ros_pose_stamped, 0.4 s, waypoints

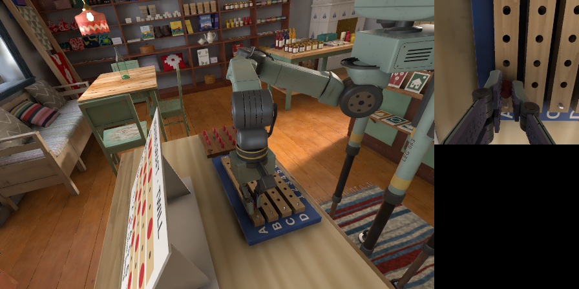R 582 309 71, 1 0 -100, -94 -33 -1, 10. Base. Camera 604 661 472, 11 -83 -54, -99 -6 -11
pose: {position: {x: 0.5818, y: 0.3091, z: 0.0712}, orientation: {x: -0.816, y: 0.578, z: -0.001, w: 0.003}}
gripper: {position: 0.0104}
base: {forward: 0.0000, left: 0.0000, turn_left: 0.000}

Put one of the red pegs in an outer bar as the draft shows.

pose: {position: {x: 0.5815, y: 0.3083, z: 0.0712}, orientation: {x: -0.816, y: 0.578, z: -0.001, w: -0.001}}
gripper: {position: 0.0226}
base: {forward: -0.0001, left: -0.0001, turn_left: 0.000}
